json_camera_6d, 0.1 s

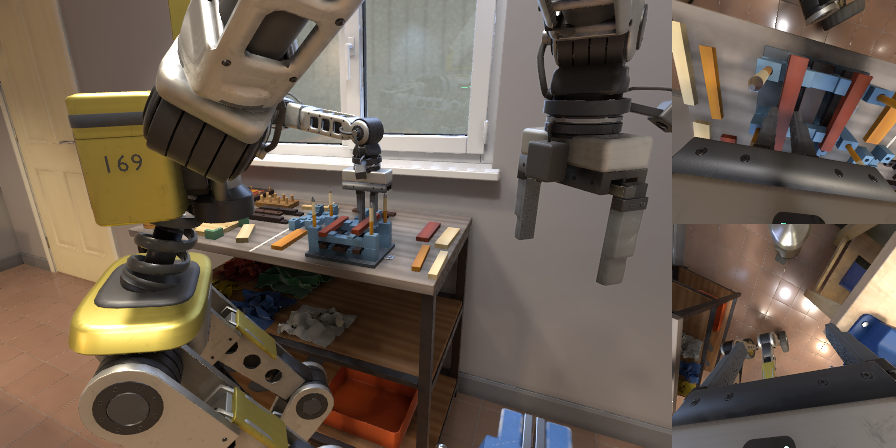R 241 25 420, 4 94 33, 21 31 -93, 110. L 77 -15 970, 3 94 33, -89 -12 44, 18. Base. Camera 402, -4 -94 -33
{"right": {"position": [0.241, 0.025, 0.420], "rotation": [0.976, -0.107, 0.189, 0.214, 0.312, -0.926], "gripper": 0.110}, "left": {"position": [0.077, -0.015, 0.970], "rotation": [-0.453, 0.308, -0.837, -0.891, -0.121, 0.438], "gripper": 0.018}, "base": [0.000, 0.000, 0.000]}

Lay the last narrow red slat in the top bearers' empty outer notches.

{"right": {"position": [0.241, 0.025, 0.420], "rotation": [0.976, -0.107, 0.190, 0.214, 0.312, -0.926], "gripper": 0.110}, "left": {"position": [0.077, -0.013, 0.971], "rotation": [-0.452, 0.308, -0.837, -0.891, -0.120, 0.437], "gripper": 0.000}, "base": [0.000, 0.000, 0.000]}
